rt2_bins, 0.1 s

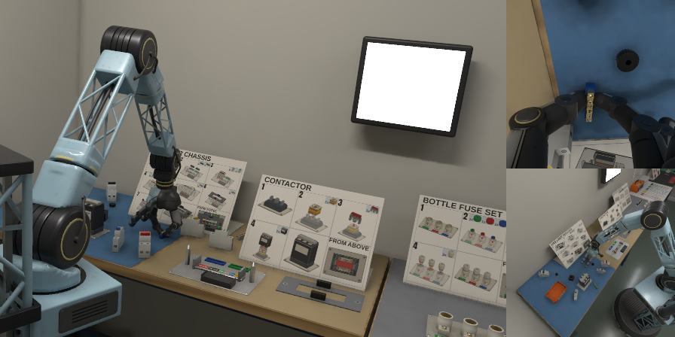R 640 316 27, 14 10 -99, -29 96 6, 5, tips 0 -16 175, 30 116 164, 0 13 177, -30 110 169. Base. Camera -426 -976 680, 74 63 -23, 66 -74 11

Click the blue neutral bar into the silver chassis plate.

0 128 128 129 128 128 128 255 128 128 128 128 126 129 128 128 128 128 128 128 128 128 128
